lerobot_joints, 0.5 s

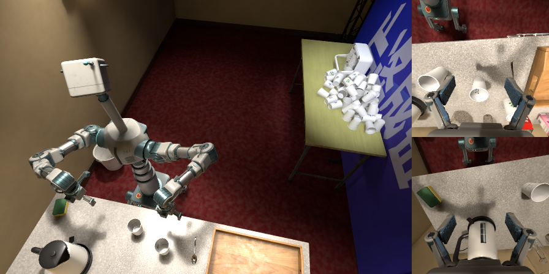R joints 118 10 -73 80 109 -113 78, 452 19 398, 0 0 -100, 0 100 0, 96. L joints 8 117 15 110 121 -94 24, 371 432 334, 0 0 -100, 0 100 0, 96. Torso joints 272. Base. Camera 712 746 1534, -57 -19 -80, -30 95 -1
{"right_j1.pos": 118.3, "right_j2.pos": 9.5, "right_j3.pos": -73.2, "right_j4.pos": 79.9, "right_j5.pos": 109.4, "right_j6.pos": -112.6, "right_j7.pos": 77.7, "right_grip.pos": 100, "left_j1.pos": 7.5, "left_j2.pos": 117.3, "left_j3.pos": 14.7, "left_j4.pos": 109.5, "left_j5.pos": 121.1, "left_j6.pos": -94.4, "left_j7.pos": 24.2, "left_grip.pos": 100, "t1.pos": 272.3, "forward.pos": 0.0, "left.pos": 0.0, "turn_left.pos": 0.0}

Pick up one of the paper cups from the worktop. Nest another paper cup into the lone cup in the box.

{"right_j1.pos": 120.9, "right_j2.pos": 6.4, "right_j3.pos": -79.7, "right_j4.pos": 79.4, "right_j5.pos": 112.3, "right_j6.pos": -104.1, "right_j7.pos": 84.5, "right_grip.pos": 79, "left_j1.pos": 2.4, "left_j2.pos": 118.7, "left_j3.pos": 15.3, "left_j4.pos": 104.8, "left_j5.pos": 122.0, "left_j6.pos": -91.0, "left_j7.pos": 27.2, "left_grip.pos": 78, "t1.pos": 272.0, "forward.pos": -0.2, "left.pos": 0.0, "turn_left.pos": 0.0}
